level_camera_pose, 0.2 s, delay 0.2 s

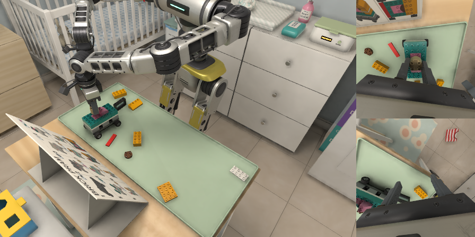R -364 674 912, 0 100 0, -9 0 100, 76. L -301 663 699, 0 100 0, -53 0 85, 30. Base. Camera 787, 3 71 70, 100 -4 0
R409668478500600500491500600076 L425666425500600500447500585030 B500500500

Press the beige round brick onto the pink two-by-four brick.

L425669425500600500447500585021
